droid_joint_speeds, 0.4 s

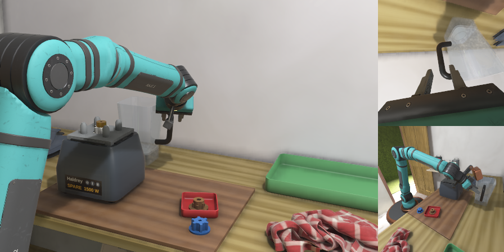R joints 26 14 91 44 36 -56, 894 -302 178, 78 8 -63, -6 100 5, 40. Camera -452 -322 539, 96 -3 -28, -2 -100 3

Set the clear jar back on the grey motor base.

[-0.04, 0.11, -0.06, 0.02, -0.06, -0.01, 0.63]
